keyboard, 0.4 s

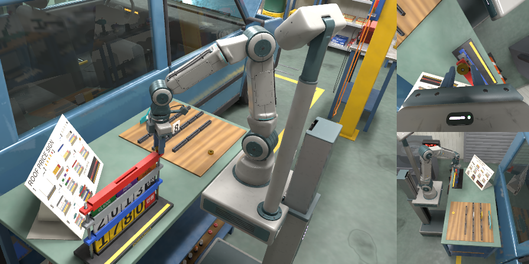R -73 776 1020, 0 100 0, 45 0 -89, 37. Base. Camera 1905, 5 56 82, 100 -9 0

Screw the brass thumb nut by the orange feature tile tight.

> q45
